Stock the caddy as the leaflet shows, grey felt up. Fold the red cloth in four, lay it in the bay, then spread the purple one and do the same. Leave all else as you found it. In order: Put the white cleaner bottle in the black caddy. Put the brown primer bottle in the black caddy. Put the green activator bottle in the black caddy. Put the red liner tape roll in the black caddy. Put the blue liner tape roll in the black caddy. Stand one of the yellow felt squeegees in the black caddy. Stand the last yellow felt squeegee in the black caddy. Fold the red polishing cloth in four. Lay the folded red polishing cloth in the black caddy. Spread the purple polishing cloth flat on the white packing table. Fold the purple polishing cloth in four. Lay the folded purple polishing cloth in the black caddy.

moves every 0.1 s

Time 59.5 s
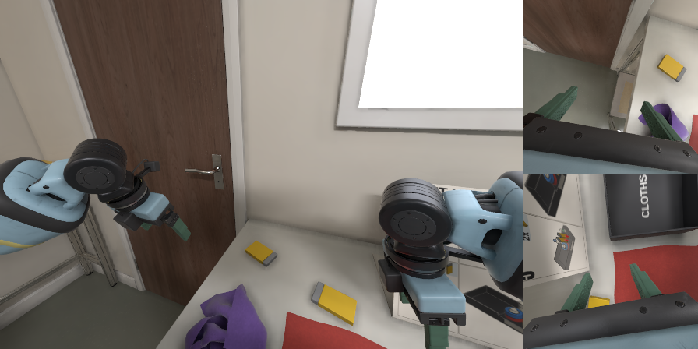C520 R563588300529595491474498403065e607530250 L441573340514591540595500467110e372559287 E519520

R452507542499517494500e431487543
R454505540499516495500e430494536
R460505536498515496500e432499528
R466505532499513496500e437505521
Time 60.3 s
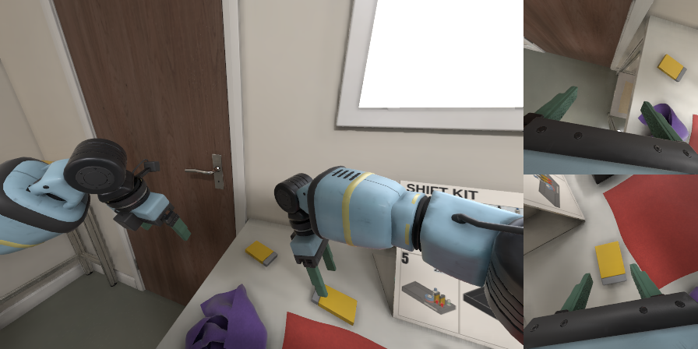C520 R537596323535590476444500417065e559534271 L441573340514591540595500467110e372559287 E519520

R501505501
hold
hold
R502508499
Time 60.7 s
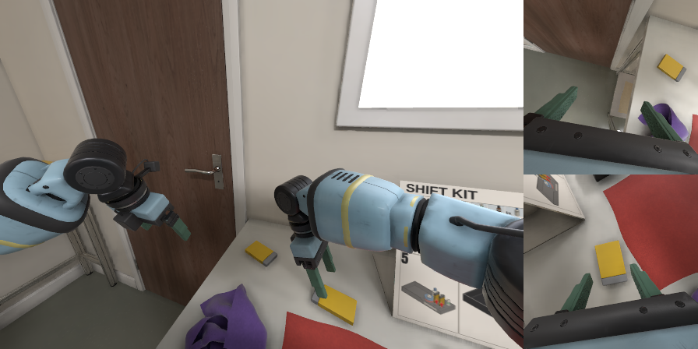C520 R537596323535591476444500417065e559535272 L441573340514591540594500467110e372559287 E519520

R503516498
R503520498
R503519498
R503517498
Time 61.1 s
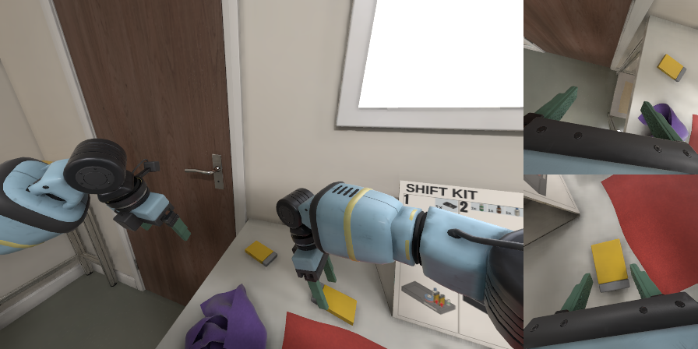C520 R538604322535591477444500417065e561538272 L441573340514591540595500467110e372559287 E519520

R502515499
R501509499
R501503500
hold
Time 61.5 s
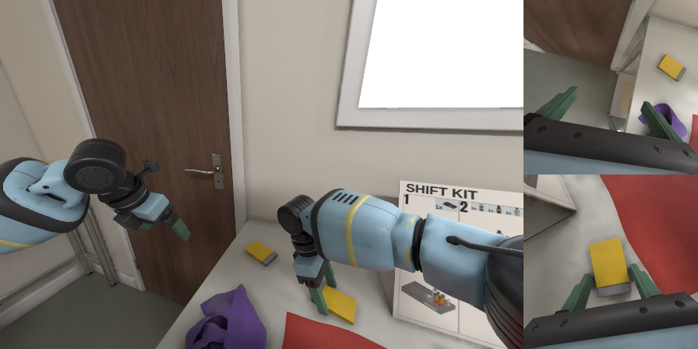C520 R539608322535591477444500417065e562540272 L441573340514591540595500467110e372559287 E519520

R500500500500500500460
R500500500500500500460
R499500500500500500460
R500500500500500500490
R500500500500500500490
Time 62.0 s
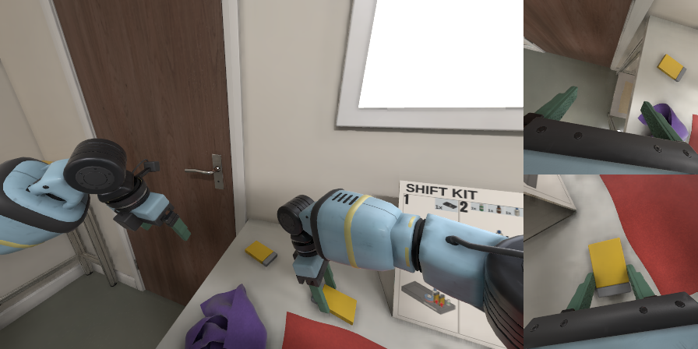C520 R539608322535591477444500417054e562540272 L441573340514591540595500467110e372559287 E519520

R500500500500500500490
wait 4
R502485499e502488497
R505472496500500501500e509479494
R513472490504499507500e533473489
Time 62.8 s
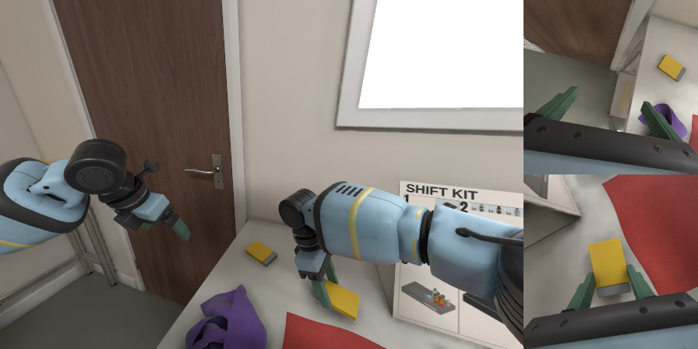C520 R540602321535591477444500417054e564536271 L441574340514591540594500467110e372560287 E519520

R521481482507498512500
R530483477509497516500
R534484472511497519500e577479458
R537484469512497520500e577484447
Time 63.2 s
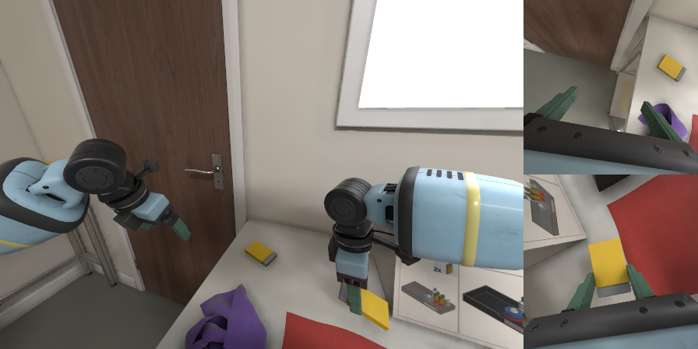C520 R551594312515598491448500415054e592525259 L441574340514591540594500467110e372559287 E519520

R538483466512497521500
R540482466511496521500
R544481464510496519500
R546480462509497517500
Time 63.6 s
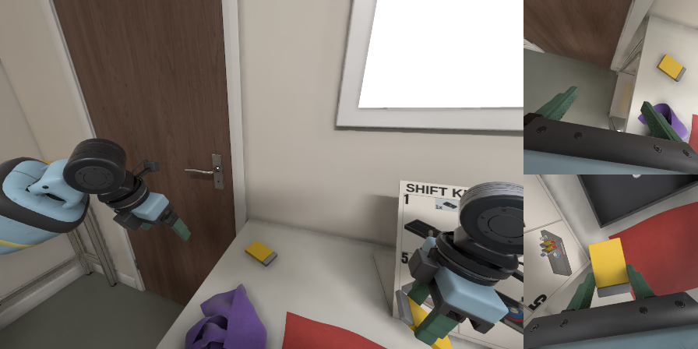C520 R568586297485599508452500412054e622528230 L441573340514591540594500467110e372559287 E519520

R547480461508497515500e537519425
R547480460506497513500
R547479460505498512500
R548480460505498512500
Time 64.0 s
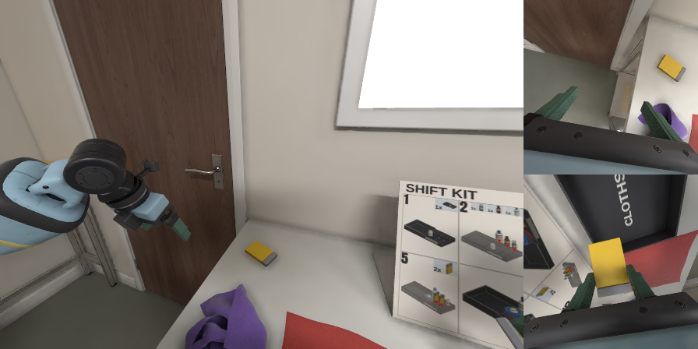C520 R588577280465592518455500411054e635537199 L441573340514591540594500467110e372559287 E519520

R549480460505497512500
R549482460505497513500
R549486459506497515500
R549491458507497517500
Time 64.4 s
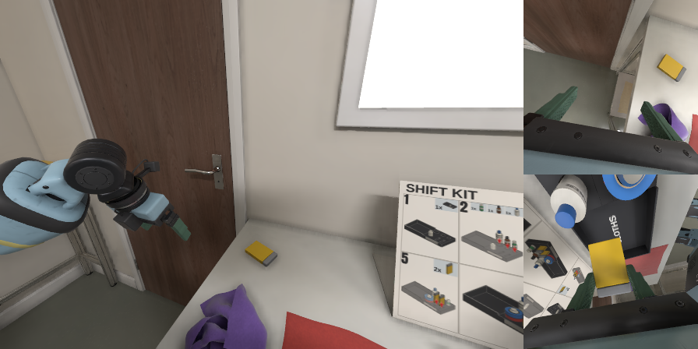C520 R609570263447581524458500409054e635548176 L441573340514591540594500467110e372560287 E519520

R549495458508496520500
R549499458508496522500
R547502460508496523500
R544505463509495522500
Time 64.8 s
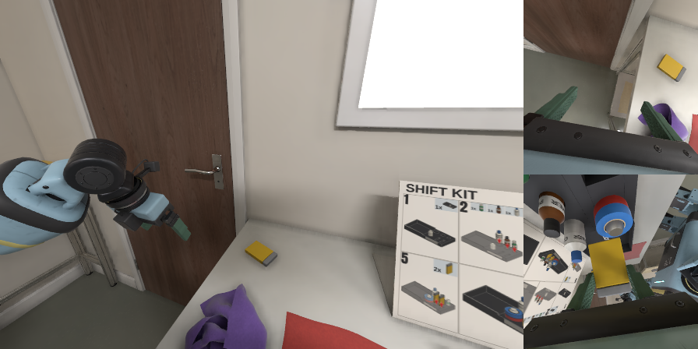C520 R630569245424557530463500407054e633555164 L441573340514591540594500467110e372560287 E519520

R534514472507496516500
R522523482503498509500
R511528491
R504528497500500501500
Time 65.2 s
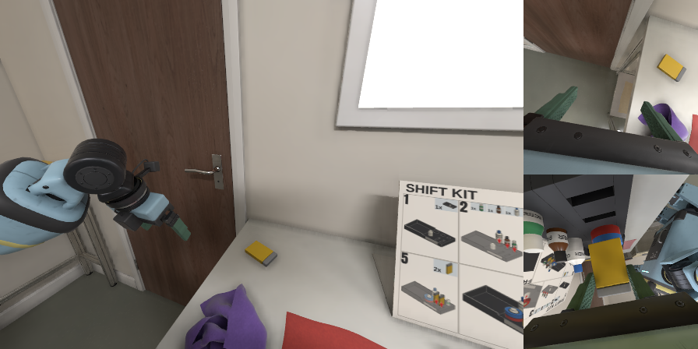C520 R640577236415542531466500406054e633555165 L441573340514591540595500467110e372559287 E519520

R501518500
hold
hold
R500500500
hold
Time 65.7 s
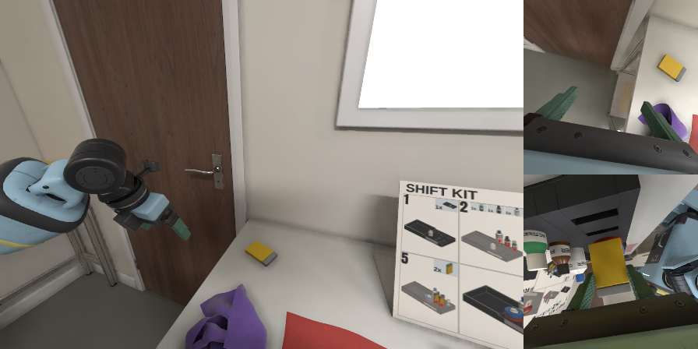C520 R640582236415542531466500406054e633556165 L441573340514591540595500467110e372559287 E519520

R500504500499500500500
R499507501
R499510501
R499512500
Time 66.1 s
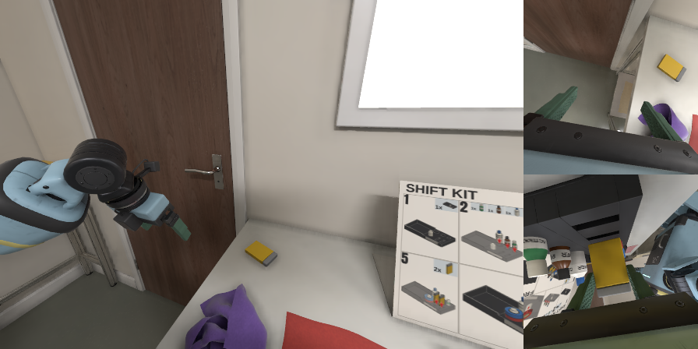C520 R640584236415542531466500406054e633556165 L441573340514591540595500467110e372560287 E519520

R499515500
R500516500499500499500
R500516500
R500516500
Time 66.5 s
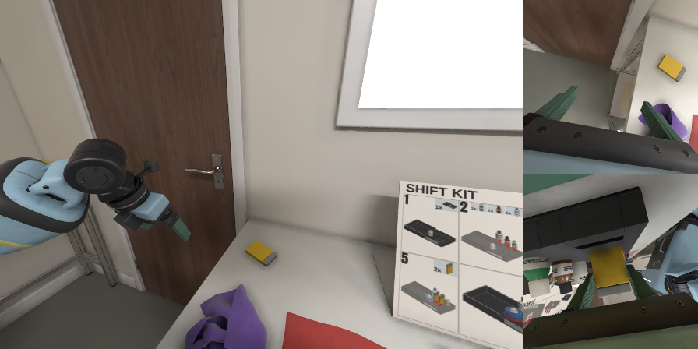C520 R640591236415543530466499406054e633556165 L441573340514591540595500467110e372560287 E519520

R500510500
R501504500500500500514
hold
hold
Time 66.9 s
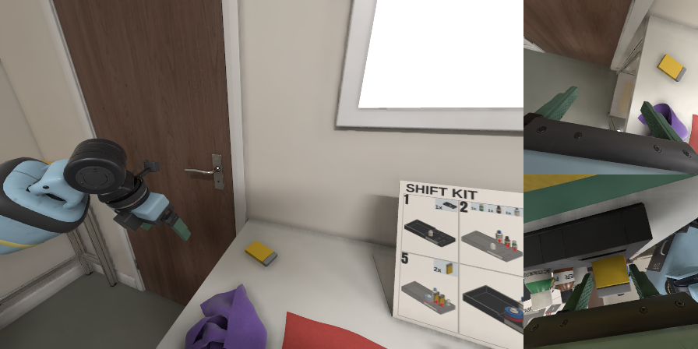C520 R640594236415543530466499406068e633556166 L441573340514591540595500467110e372560287 E519520

hold
hold
hold
R507488498
R510476496
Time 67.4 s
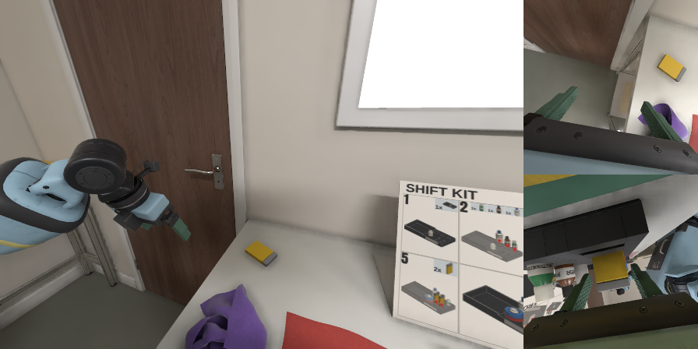C520 R641592235415543530466499406068e633556166 L441573340514591540595500467110e372559287 E519520

R496473502500502500500
R477477510500503499500
R457485518500504498500e491506479
R444493523499504498500e491509480
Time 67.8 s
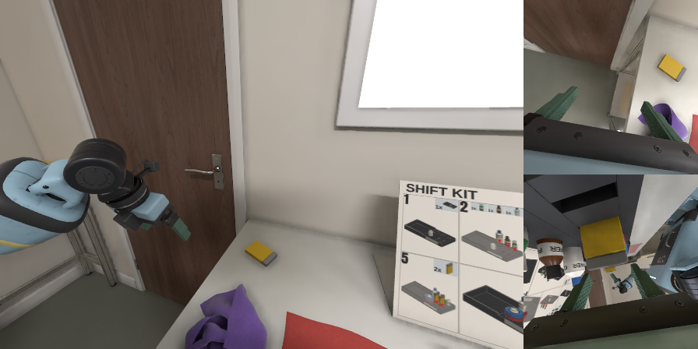C520 R630582241418545534462499408068e631556160 L441573340514591540595500467110e372559287 E519520

R438496526499505499500
R439497527499505499500
R441500530499505499500
R442500535500504498500
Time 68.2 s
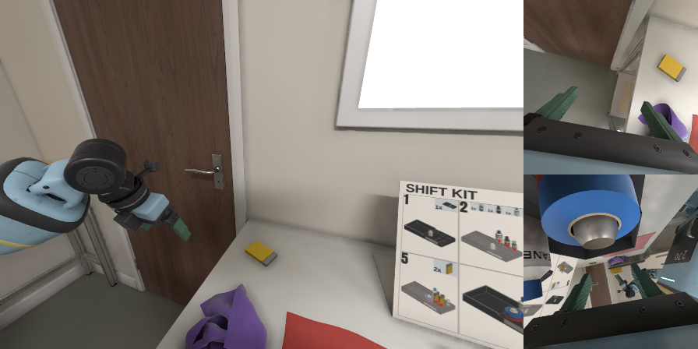C520 R607581252421547538456499410068e629558157 L441573340514591540595500467110e372560287 E519520

R445502540500504499500
R449503544499504499500
R451505547499503499500
R452505548500503499500
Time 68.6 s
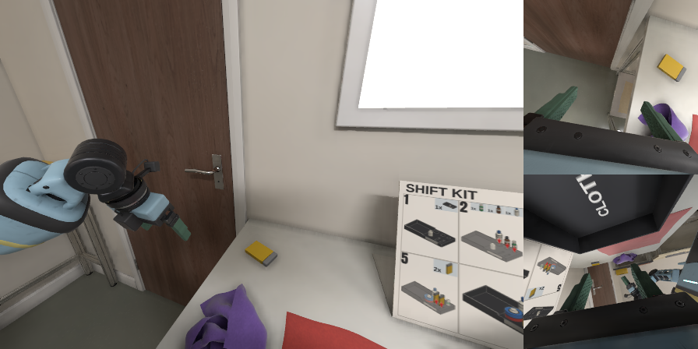C520 R582583272424550542452499412068e634554171 L441573340514591540595500467110e372560287 E519520

R453505549500503499500e509487556 Le500499500
R453505549500503499500e505485562
R453505550500504499500e499484564
R453506549499504499500e493484567
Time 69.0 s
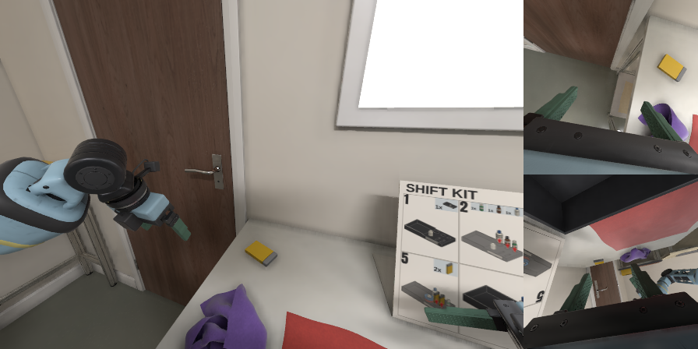C520 R561584293426551545448499415068e636548196 L441573340514591540595500467110e372559287 E519520

R453505549500503499500e486480568
R453505549500503499500e479480568
R453506550499504498500
R453506550499504498500
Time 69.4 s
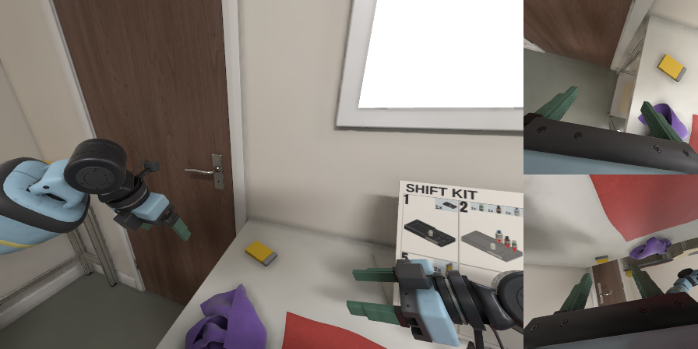C520 R544586311429553546445499417068e628540225 L441573340514591540595500467110e372559287 E519520

R453506550500505498500
R453506550499506498500
R453505550499506498500
R454506549499506498500
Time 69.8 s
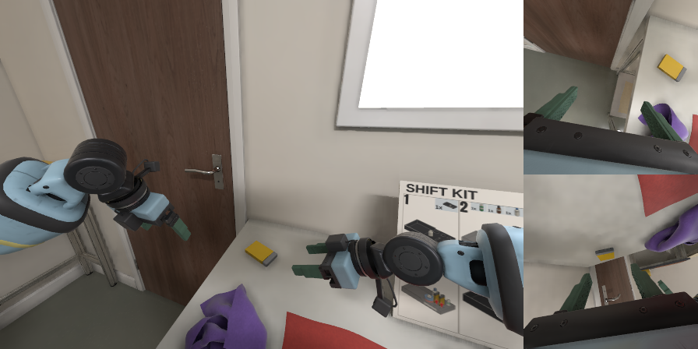C520 R521589335434555551438499421068e608532250 L441573340514591540595500467110e372559287 E519520

R457507547499506498500
R462507542500505498500e446496532
R472513530500503498500e458504524
R483518518e477512514
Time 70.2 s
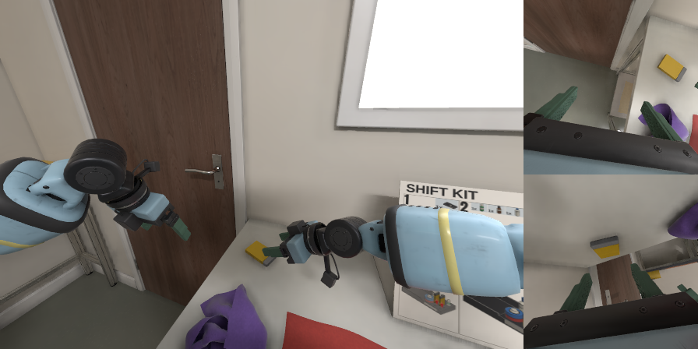C520 R507592349438557553435499424068e587532264 L441574340514591540595500467110e372559287 E519520

R493514509e489511508
hold
hold
hold
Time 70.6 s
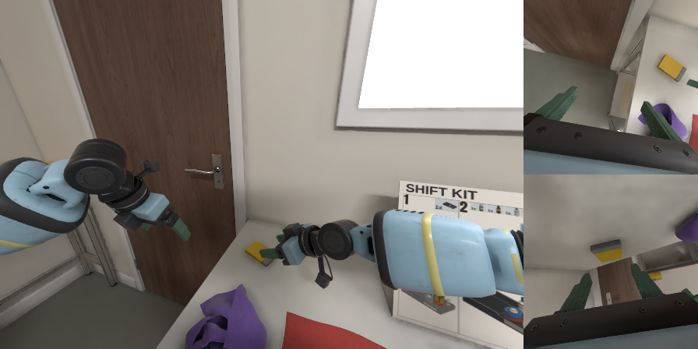C520 R506595351438558554434500425068e584535266 L441574340514591540594500467110e372559287 E519520

R497509503
R494517505500501500500
R493520506
R494518506
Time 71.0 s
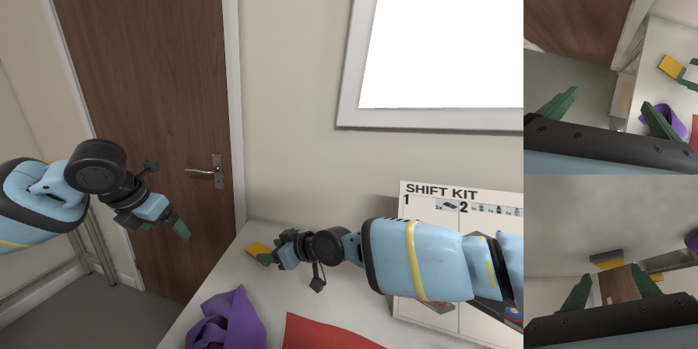C520 R503602353439558554434500425068e582538268 L441574340514591540595500467110e372559287 E519520

R495517505
R495514505
R497509503
hold
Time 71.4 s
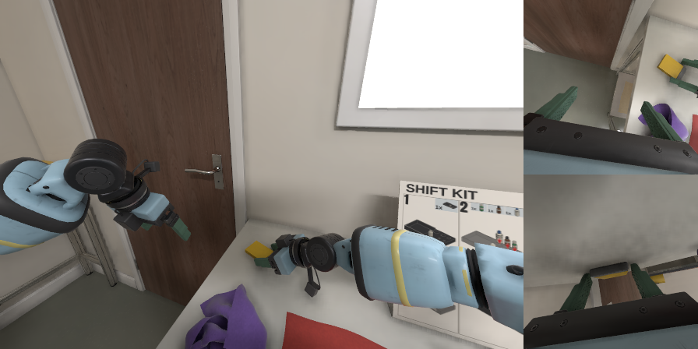C520 R502607355439558554434500425068e579544269 L441574340514591540595500467110e372559287 E519520

hold
R500500500500500500460
R499500500500500500460
R499500500500500500460
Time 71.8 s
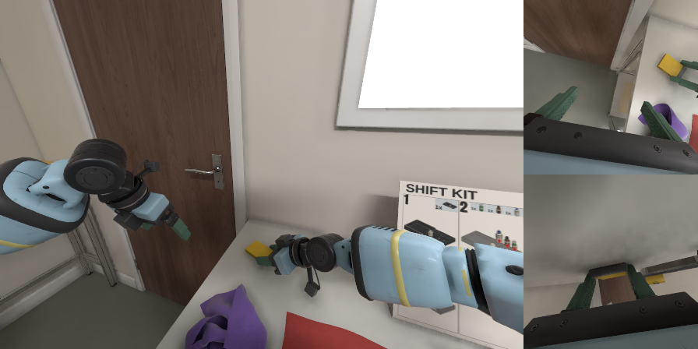C520 R502607355439557554434500425054e579544269 L441574340514591540594500467110e372559287 E519520

R500500500500500500490
R500500500500500500490
R500500500500500500490
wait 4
R502486499
R505471495501500501500
R517466485503499504500
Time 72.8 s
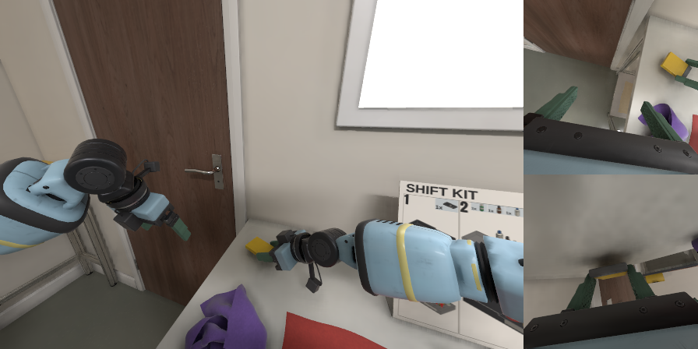C520 R502601354439557555434500425054e581539268 L441574340514591540594500467110e372559287 E519520

R529471474506499507500
R540473466509499510500
R545473461510499511500
R547473458510499512500
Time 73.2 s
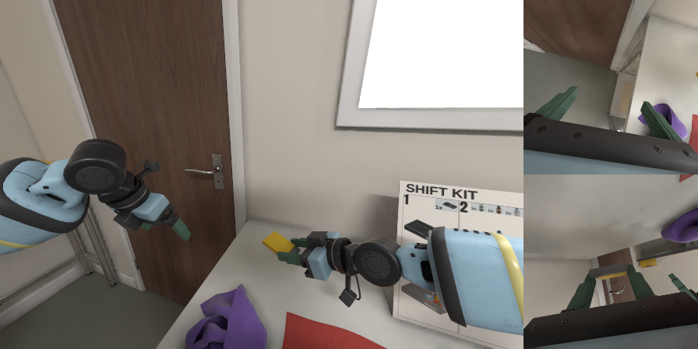C520 R515590343433545559434500425054e603535255 L441574340514591540594500467110e372559287 E519520

R546474458509498512500
R544476461509499511500
R541478464509499510500
R539480465509499509500
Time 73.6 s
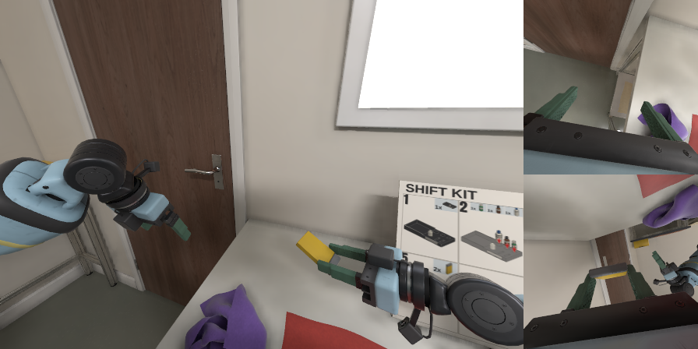C520 R534579326427525563435499424054e626554231 L441573340514591540594500467110e372559287 E519520

R541482465508499508500
R540483463506499507500
R543487458502499502500e514512439
R546492454498499496500
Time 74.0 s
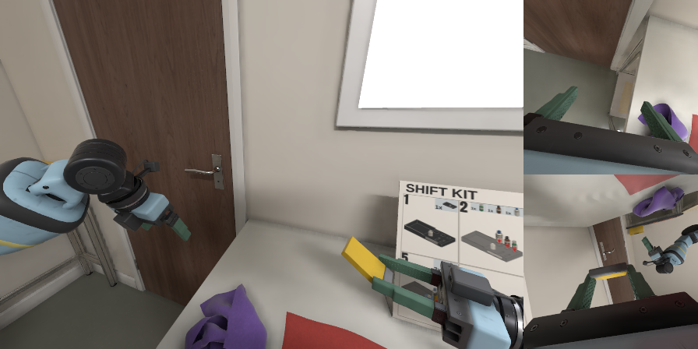C520 R554571308424512564435500424054e634568206 L441574340514591540594500467110e372559287 E519520

R547496450494499491500
R547500449491499488500
R546501449490498487500
R547501448489498487500
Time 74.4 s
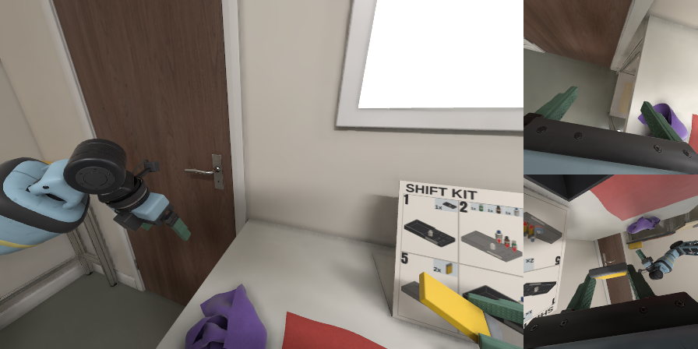C520 R574570286427531561436501423054e636558179 L441574340514591540594500467110e372559287 E519520

R548501447489499487500
R548501447490499487500
R548501448490498487500e483481457
R549501448490498487500e482486462
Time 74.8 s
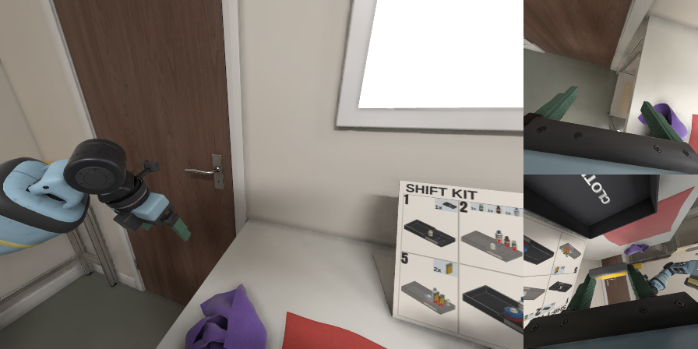C520 R592570266433550555438502422054e630547157 L441574340514591540594500467110e372559287 E519520

R549501447490499487500e482489468
R549501446489499486500
R549501447489499486500
R550501447489499487500
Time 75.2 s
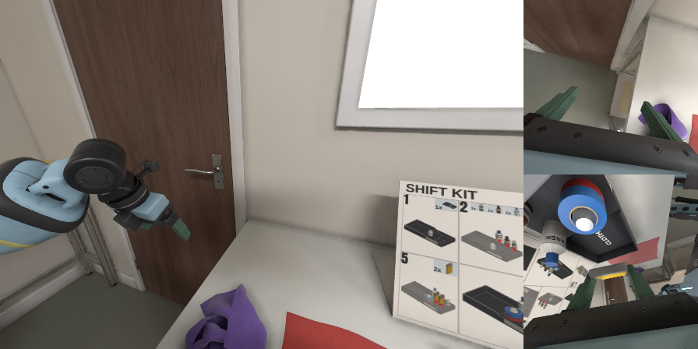C520 R612570244444569545439502421054e622542144 L441573340514591540594500467110e372559287 E519520

R550500446489499487500
R550500446489499487500e488492487
R550500447490499487500e490493490
R551499446490499487500e491491492
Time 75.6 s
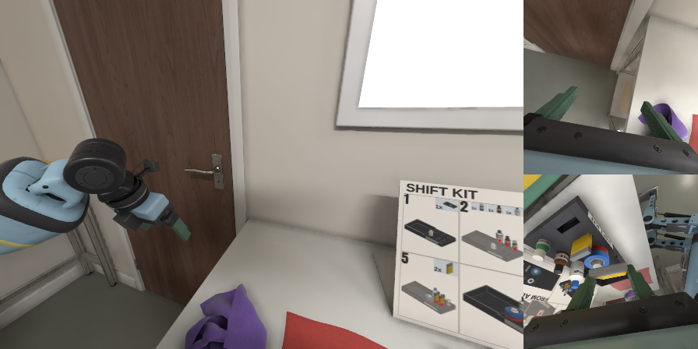C520 R636570219459586532441502419054e616538138 L441573340514591540594500467110e372559287 E519520

R550499445489499486500e493491494
R549500448488499485500e494488497
R545502461485497479500e496485501
R536505481482495473500e497484503
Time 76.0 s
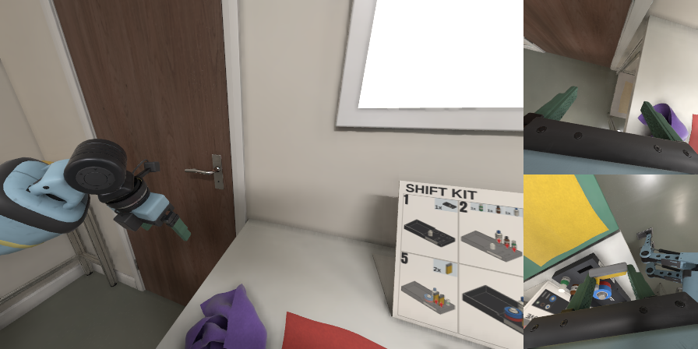C520 R656570198480597515443501418054e613533137 L441574340514591540595500467110e372559287 E519520

R516507514482492470500
R496509542484491469500
R484509557485490471500
R482508557486491473500e532509543
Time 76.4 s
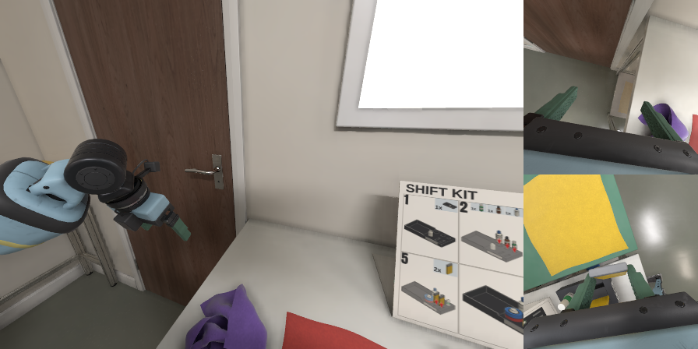C520 R658573208519598493454502411054e618529145 L441574340514591540595500467110e372559287 E519520

R486506545490493479500e531520542
R491504532493494484500
R493503525493495486500
R493508521495496489500e517527531
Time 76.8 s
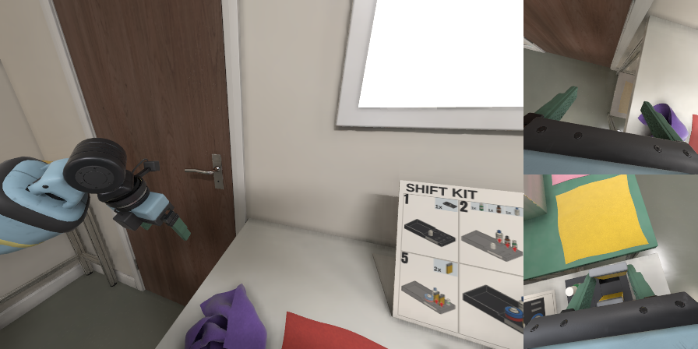C520 R652575228550585482465501406054e630539162 L441573340514591540595500467110e372559288 E519520

R495517515e509517518
R497518508499500499500e504507509
R498511503
R499503501
